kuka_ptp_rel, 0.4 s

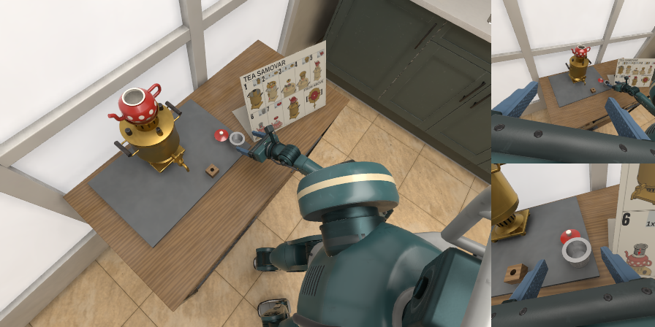R joints -43 -4 48 117 -154 27 3, 178 -558 112, 59 -59 -55, -71 -71 0, 87. L joints 89 41 -38 117 -76 75 4, 378 45 644, 29 -83 -48, -96 -26 -12, 110. Torso joints 477. Base. Camera 292 -88 971, -11 -40 -91, -99 8 8

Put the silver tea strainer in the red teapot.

R: PTP_REL {A1 0.54, A2 -1.15, A3 0.27, A4 -0.10, A5 -0.84, A6 -0.44, A7 0.12}
L: PTP_REL {A1 -0.03, A2 0.07, A3 0.06, A4 0.04, A5 0.05, A6 0.00, A7 -0.01}
